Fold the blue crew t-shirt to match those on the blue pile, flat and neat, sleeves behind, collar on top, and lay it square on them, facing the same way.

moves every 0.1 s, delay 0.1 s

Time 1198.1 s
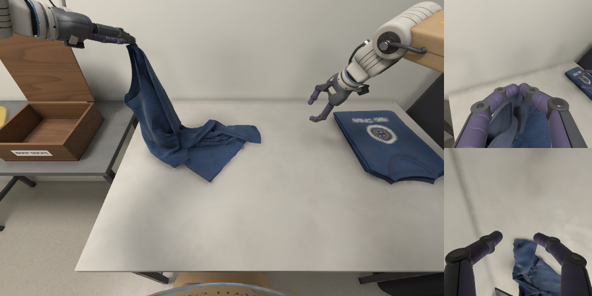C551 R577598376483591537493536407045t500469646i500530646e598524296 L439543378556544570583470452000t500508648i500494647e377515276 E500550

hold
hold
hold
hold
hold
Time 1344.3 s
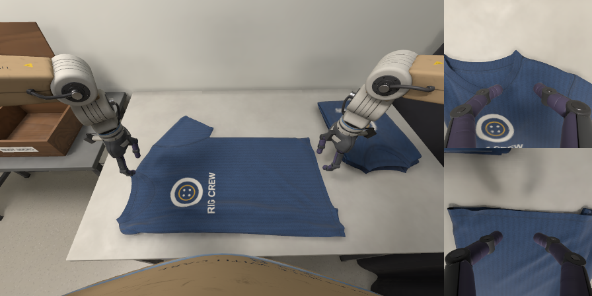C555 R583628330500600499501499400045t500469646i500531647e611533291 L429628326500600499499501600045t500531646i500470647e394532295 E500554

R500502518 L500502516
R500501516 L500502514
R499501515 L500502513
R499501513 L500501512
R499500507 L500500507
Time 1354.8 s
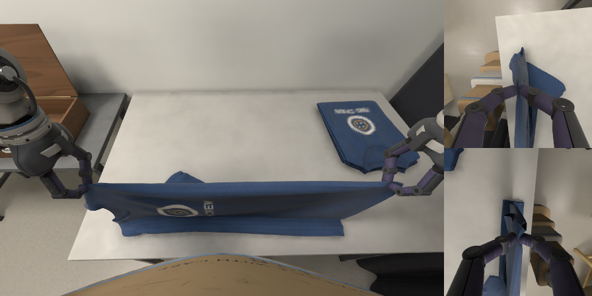C555 R585585288500599487501487401000t500492644i500508644e625501264 L429587288500599487499513599000t500509644i500492643e382501276 E500554

L500499497
hold
hold
R500499499
hold
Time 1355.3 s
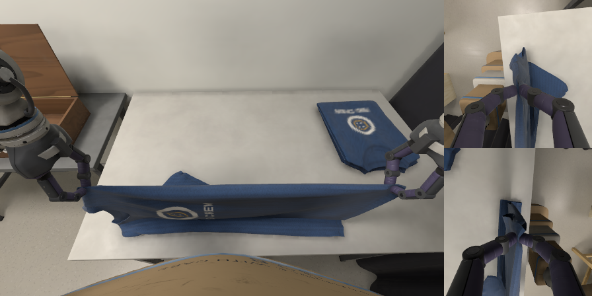C555 R585585287500599486501486401000t500492644i500508644e626501263 L429587287500599486499514599000t500509644i500492643e382501276 E500554

hold
hold
hold
hold
hold
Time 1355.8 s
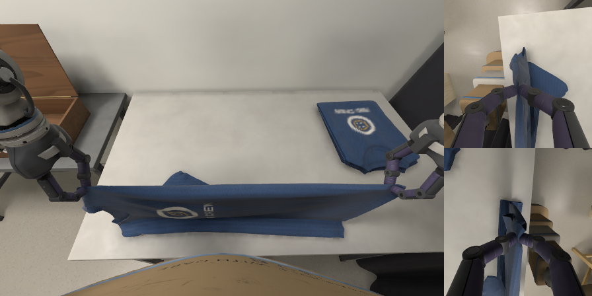C555 R585585287500599486501486401000t500492644i500508644e626501264 L429587287500599486499514599000t500509644i500492643e382501276 E500554

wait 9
R500501502 L499501501
R500503505501500499500 L499502504501500500500
R500504506 L500503506
R499503506501500500500 L500504506501500500500
R500504507 L499505506501500500500
R500505507502500500500 L499504507502500500500
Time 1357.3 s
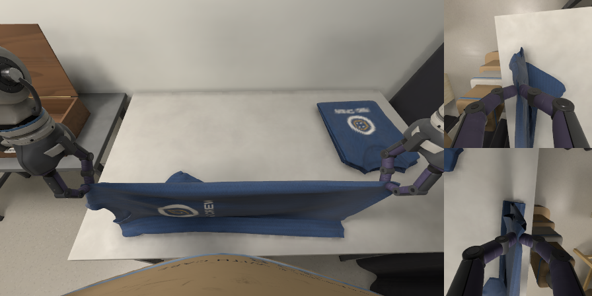C555 R585587289501599487501487401000t500492644i500508644e625501266 L429588289500599487499513599000t500509644i500492643e382502277 E500554

R500505507 L500504507
R499505508502500500500 L500505507502500500500
R500505509 L500505508
R500505509502500500500 L499505508
R500506509502500500500 L499506509502500500500
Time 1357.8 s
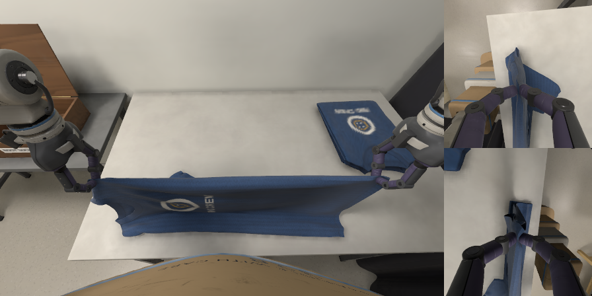C555 R585590295500599489501489401000t500492644i500508644e623503269 L429592294500599489499511599000t500509644i500492643e383504279 E500554

R500506509502500500500 L499506509
R499509510502500500500 L500508510502500500500
R499512512502500500500 L500511511502500500500
R500513513502500500500 L500513512502500500500
R500513513502500500500 L500513512502500500500
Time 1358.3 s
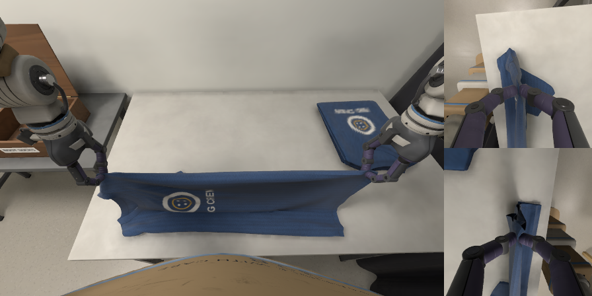C555 R585595300500600492501492400000t500492644i500508644e622505273 L429596299500600491499509600000t500509644i500492643e385507283 E500554

R500514513502500500500 L499514512503500500500
R500514514503500500500 L499514512
R500515514e497513511 L499514513502500500500
R499515514502500500500e497513511 L500514514502500500500
R499515514503500500500e495512511 L500515513503500500500
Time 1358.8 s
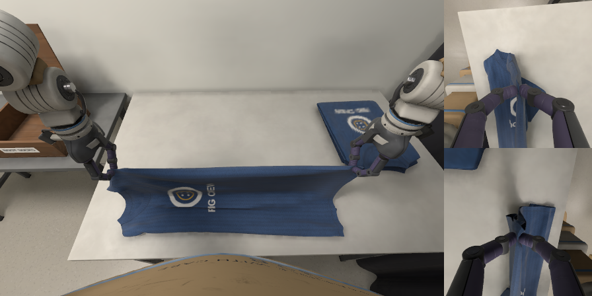C555 R585603308500600495501495400000t500492644i500508644e620510278 L429604307500600494499506600000t500509644i500492643e387512287 E500554

R500515514503500500500e496514510 L499515513503500500500
R500515514502500500500e497517510 L499514513503500500500
R500515514502500500500 L499514513
R499515514503500500500 L500515513502500500500
R500515513 L500515512
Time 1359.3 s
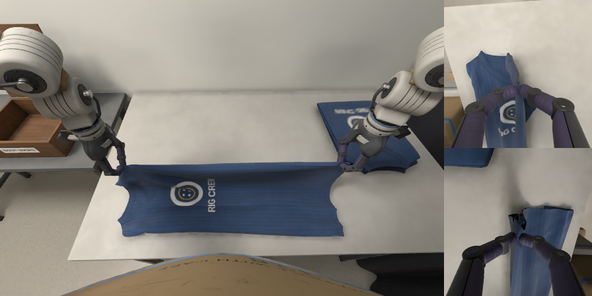C555 R585612316500600497501497400000t500492644i500508644e618517283 L429612314500600498499502600000t500509644i500492643e389517290 E500554

R500515510 L499514509502500500500
R500515508 L500513507e507508506
R499514508 L500513507e507508506
R499514510e494517508 L500513509e508509507
R499513512 L499513511e509509507
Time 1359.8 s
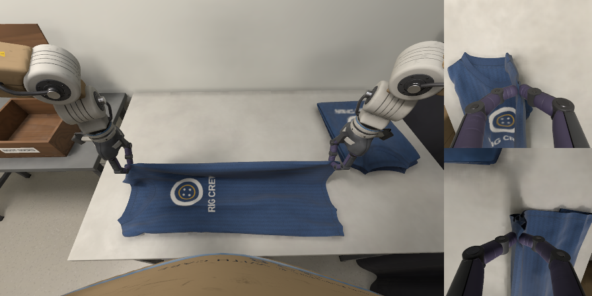C555 R585622323500600499501499400000t500492644i500508644e614523288 L429621321500600500499500600000t500509644i500492643e393522293 E500554

R500512512 L500513512
R500512513 L499512512
R500512513 L499512512
R499512512 L499512512
R499511512 L500511512
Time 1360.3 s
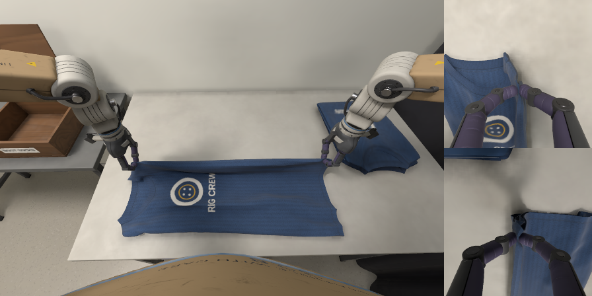C555 R585629329500600499501499400000t500492644i500508644e610530292 L429628327500600500499500600000t500509644i500492643e397527296 E500554

R500510512 L500510512
R500510512 L500511511e508518505
R500510512 L499511510
R499510511 L499510510
R499509510 L499509510
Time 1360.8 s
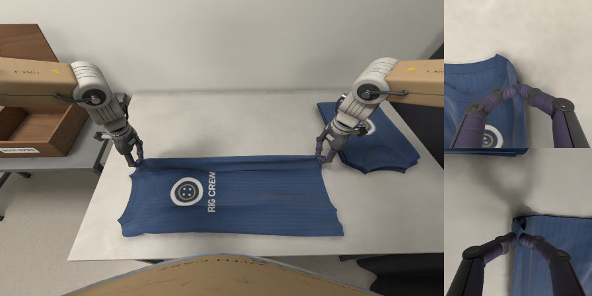C555 R585636337500600499501499400000t500492644i500508644e604534296 L429636334500600500499500600000t500509644i500492643e401534299 E500554

R500509510 L500509509
R500508508 L500508508
R499507506e488514504 L500507507
R499506506 L500507505
R499506505501500500500 L501506505
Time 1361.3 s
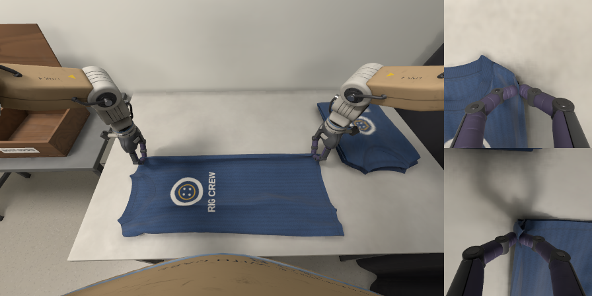C555 R585641342500600499501499400000t500492644i500508644e598540298 L429641339500600500499500600000t500509644i500492643e406538300 E500554

R500506504 L500506505
R500505503 L500505504e508513501
R499502502 L500503502
hold
hold
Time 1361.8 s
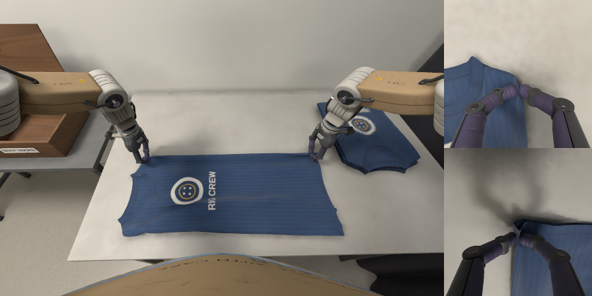C555 R584645345500600500501500400000t500492644i500508644e594544299 L429645342500600500499500600000t500509644i500492643e409543301 E500554

L500498498
hold
hold
R501498497 L500498498
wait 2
L499498498
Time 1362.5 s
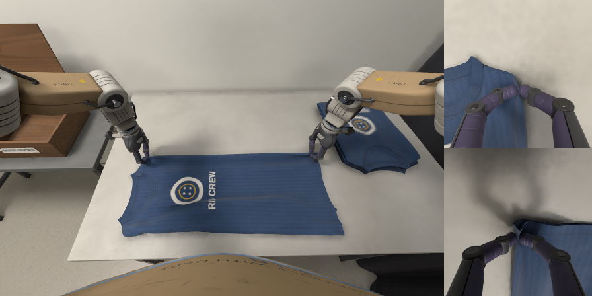C555 R585645345500600500501500400000t500492644i500508644e594544299 L429644342500600500499500600000t500509644i500492643e409543301 E500554

hold
hold
hold
R500499499 L500499501
R499499500 L500499503
L501499504
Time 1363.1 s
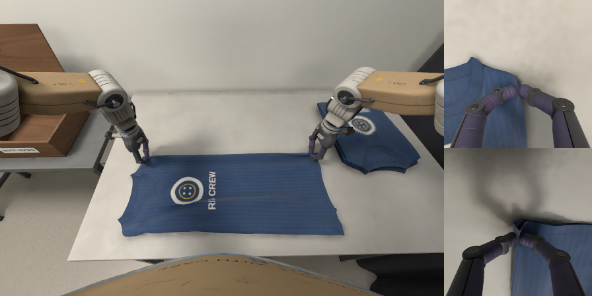C555 R585645345500600500501500400000t500492644i500508644e594544299 L429644343500600500499500600000t500509644i500492643e409543301 E500554

R499498500 L501498503
L500498501
hold
hold
hold
hold
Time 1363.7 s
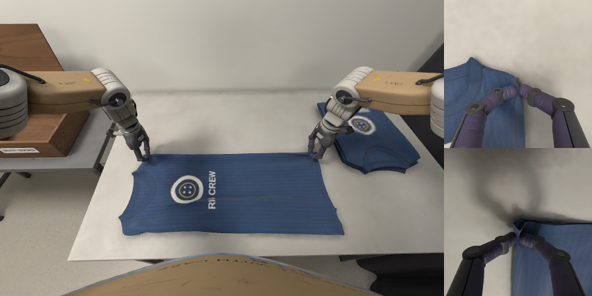C555 R584645346500600500501500400000t500492644i500508644e593544300 L429644345500600500499500600000t500509644i500492643e412543302 E500554

hold
Rt500523486i500468479 Lt500477487i500530481
R500497499t500510494i500484491 L500497499t500490495i500515493
R500496499t500493501i500505501 Lt500507501i500495502
Rt500487502i500513503 L500497499t500512502i500487504
R500497498t500486502i500515503 Lt500513502i500484504
Rt500492501i500511502 Lt500508501i500489502
Rt500498500i500504500 L500498498t500502500i500496500
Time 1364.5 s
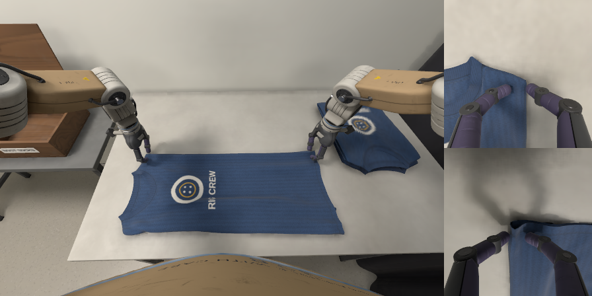C555 R584644346500600500501500400021t500480646i500518646e593544300 L429644345500600500499500600021t500520646i500482646e412543302 E500554

Rt500501500
Ri500499500
Rt500494500i500506500 L499498498t500506500i500494500
R500494498t500491500i500509500 L499494498t500509500i500491500
R500490498t500492500 L500490498
R500487498 L500488498
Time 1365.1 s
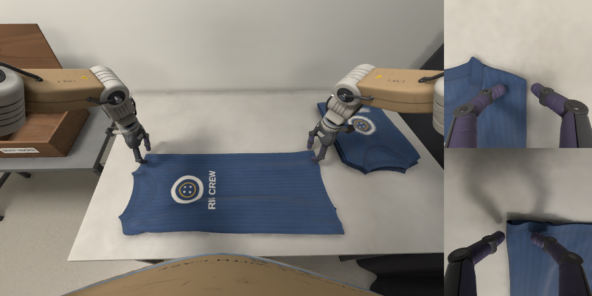C555 R584643346500600500501500400040t500471646i500528646e593543300 L429643345500600500499500600040t500529646i500472646e411542301 E500554

R500486498 L500487498
R500485498 L500485498
R499484497500501500500 L501483498
R493480489500503500500 L505480495500503500500
R487476482500506500500 L510476491500506500500
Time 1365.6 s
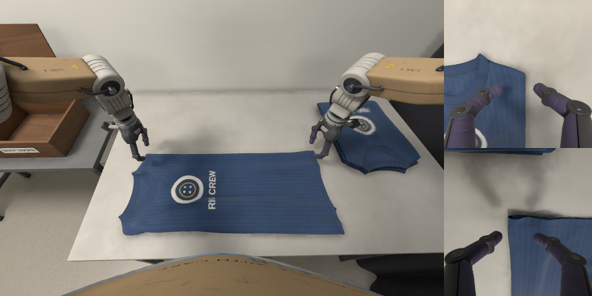C555 R584636346500600501500501400045t500469646i500530646e596538299 L430635344500600500500500600045t500531646i500470646e409538301 E500554

R485475478499508500500 L513475489499508500500
R484475477499508500500 L514475489499508500500
R485476479499508500500 L513476490500508500500
R486478480499507500500 L513478490500507500500
R487480482499506500500 L511481491499506500500
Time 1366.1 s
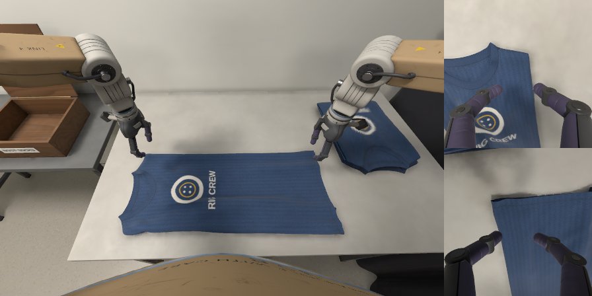C555 R576623336500600501486501401045t500469646i500531646e603530296 L436623340500600501514499599045t500531646i500470646e407529301 E500554

R489484485499505501500 L509484492499505500500
R493490490 L505489495
R498496496500501500500
L500499499500501499500
hold
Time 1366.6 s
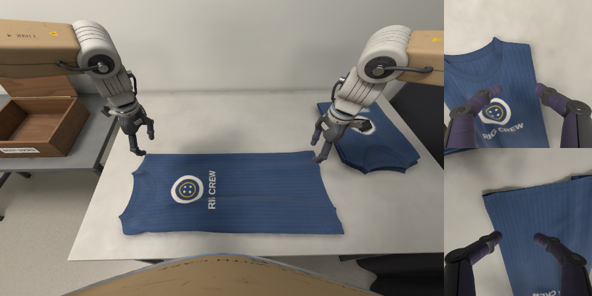C555 R573618331500600501480501402045t500469646i500531646e606527294 L440618338500600500519500598045t500531646i500470646e408525300 E500554

L500499498500500500500
R499498498
hold
B500501499
B501502490
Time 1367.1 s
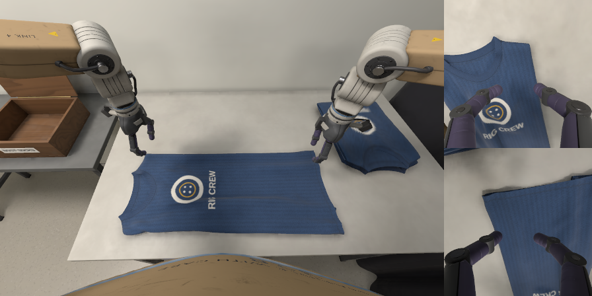C555 R572618331500600501480501402045t500469646i500531646e606527294 L440618338500600500520500598045t500531646i500470646e407525300 E500554

B501505474
B502508457
B503510445
B503511438
B503511439
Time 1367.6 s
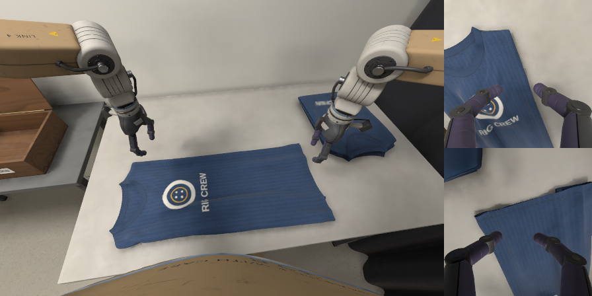C555 R573618331500600501480501402045t500469646i500531646e605527296 L440618338500600500520500598045t500531646i500470646e407525298 E500554

B503510444
B502507458
B501504475
hold
hold
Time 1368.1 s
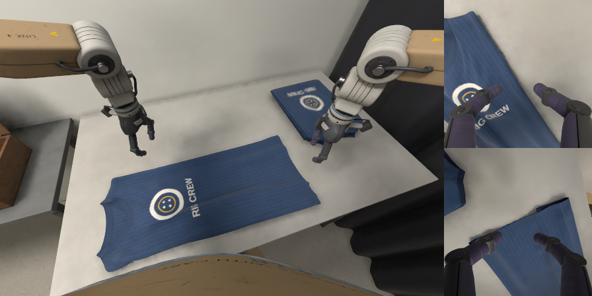C555 R573618331500600501480501402045t500469646i500531646e606527294 L440618338500600500520500598045t500531646i500470646e408525300 E500554

hold
R492500495501503501500e495498502 L504500498500503500500 B500500500
R484501492501506501500e495498503 L509502497500506500500
R479502489501508501500e491500505 L512502496500508499500
R477503488501509502500e491503505 L513502496500509499500
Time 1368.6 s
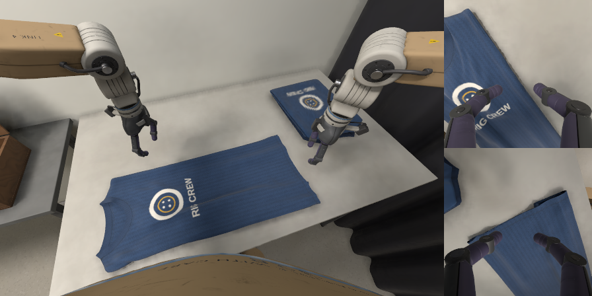C555 R568618329499600502475501403045t500469646i500531646e605526294 L442619337500600500526500597045t500531646i500470646e409525301 E500554

R475504487502510502500 L514504495499510499500
R474503487502510502500 L516504495499511500500
R473503486502511502500 L516503496500511500500
R471504485502512503500 L517504496500512499500
R469504485502512503500 L517504495500512499500
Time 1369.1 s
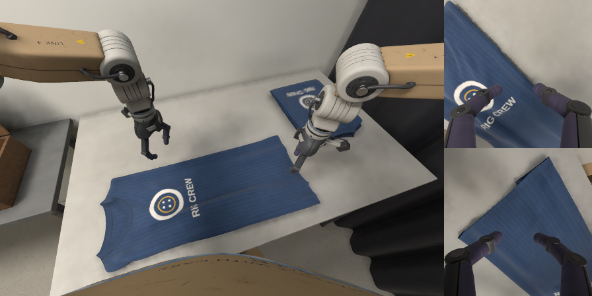C555 R556621324497600505458503409045t500469646i500531646e600529297 L450621336501600499542501591045t500531646i500470646e415526302 E500554

R468505484502512503500 L519504495499513499500
R467504484502513503500 L519505495499513499500
R467505484502513503500 L519505495500513499500
R466505484502513503500 L519505495500513499500
R466505483502514503500 L520504495500513499500
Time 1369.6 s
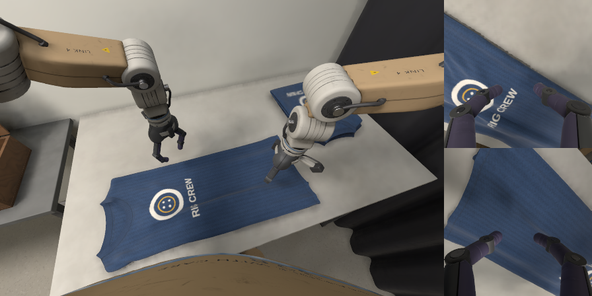C555 R537625316494599510437504423045t500469646i500531646e591534301 L461625334502600497564501577045t500531646i500470646e422528304 E500554

R466504483502514503500e467504506 L521504495500513499500
R466504483502513503500e462497505 L521505495500514499500
R467505484502513502500e463499504 L519505495499514499500
R468505484502513502500e466507502 L518505495499513499500
R469503485502513503500e465504499 L518503496500512499500
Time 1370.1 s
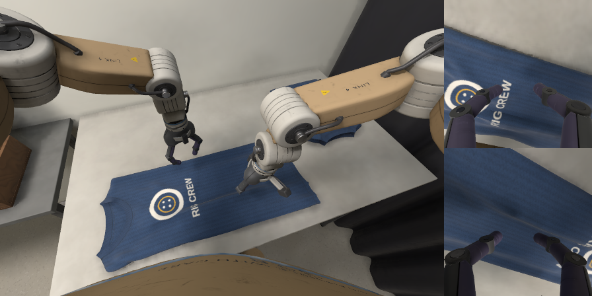C555 R520628308493599515419503441045t500469646i500531646e573535304 L471628332502600495581501559045t500531646i500470646e432530304 E500554

R470504485502512503500e463498497 L518504495500512499500
R472504486502511502500e465499496 L517504495500511499500
R474503487502510502500 L516503495500510499500
R475503487502510502500 L515503496500510500500
R477503488502510502500 L514503496500509500500
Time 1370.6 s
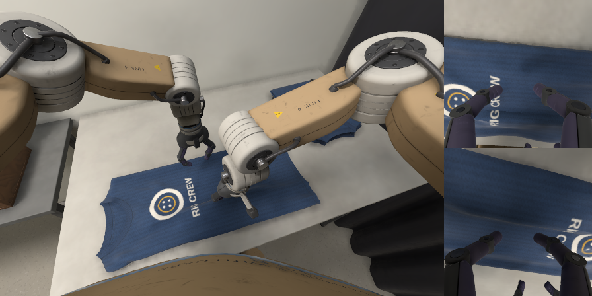C555 R506630301493598520410502457045t500469646i500531646e554536303 L480630330503600494590500543045t500531646i500470646e441532303 E500554

R479503489502509502500 L513502496500509499500
R482502490501507502500 L511501497500507499500
R489500494 L507501498500504500500
R497499497
hold
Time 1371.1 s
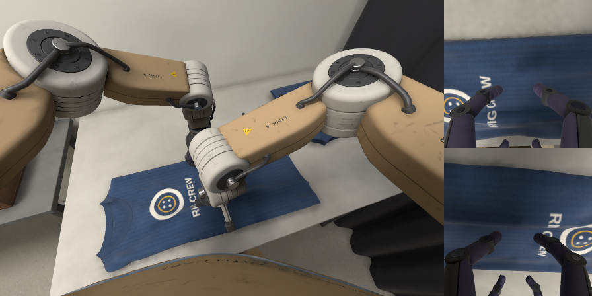C555 R496632297493597523404500471045t500469646i500531646e543540299 L486632329502600493595500530045t500531646i500470646e448533302 E500554

hold
L500498498
hold
R501499500
hold
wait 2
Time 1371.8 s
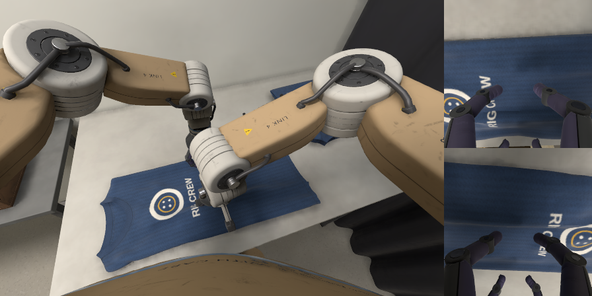C555 R496632297493597523405500470045t500469646i500531646e543540299 L486632329502600493595500530045t500531646i500470646e448533302 E500554

R500506499 L500506500
R501513499 L499512501e505517499
R501515499 L500515501e506520498
R501514499 L500515500e505519497
R501515499 L500515500e507517497
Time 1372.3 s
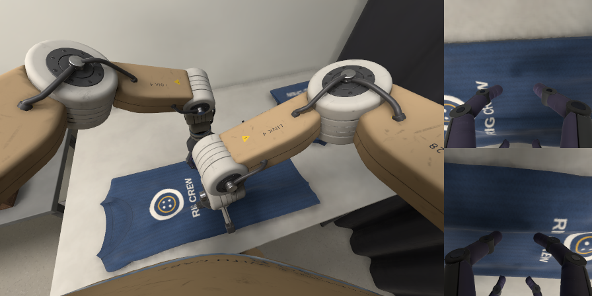C555 R496637297493597523405500470045t500469646i500531646e543543299 L486637330502600493595500530045t500531646i500470646e449538302 E500554

R501515499 L499514501e507516496
R500511499 L500511500e506514496
R500508499 L500508499e506512497
R500507499 L500507498
R500506499 L499506498
